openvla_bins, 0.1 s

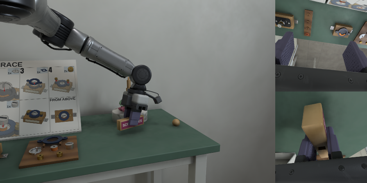R -25 109 798, -19 98 2, 63 14 -77, 22. L -641 -144 620, 1 98 18, 95 -6 30, 94. Camera 298, -1 -98 -18

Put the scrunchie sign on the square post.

127 111 132 128 126 128 0 128 128 128 128 128 128 255
